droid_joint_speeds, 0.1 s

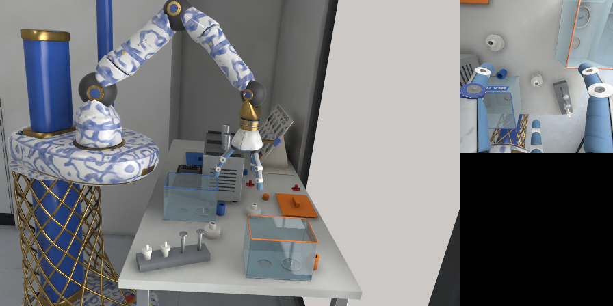R joints -37 39 -27 100 22 47 89, 516 134 936, -1 -1 -100, 1 -100 1, 142, tips 0 -82 147, 71 41 146, -71 41 146. Torso joints 581. Base. Camera 915 -807 1349, -41 85 -32, 89 46 9

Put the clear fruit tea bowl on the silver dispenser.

[0.23, 0.51, -0.24, -0.79, 0.29, 0.43, 0.90, 0.00, 0.000, 0.000, 0.000, 0.000, 0.000, 0.000, 0.000, 0.000, 0.000, 0.000, 0.000, 0.000, 0.00]
